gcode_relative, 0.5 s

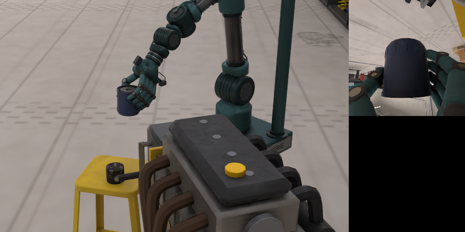R 572 2 1099, 71 1 -70, -1 100 0, 75, tips 0 -49 144, 35 39 146, 12 45 147, -12 44 147, -35 37 146. Camera 1616 1356 1803, -62 -67 -41, -73 68 0

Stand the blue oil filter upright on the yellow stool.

G91 G1 X-26.6 Y-85.0 Z-76.0 A0.1 B0.1 C-9.4 S59.3
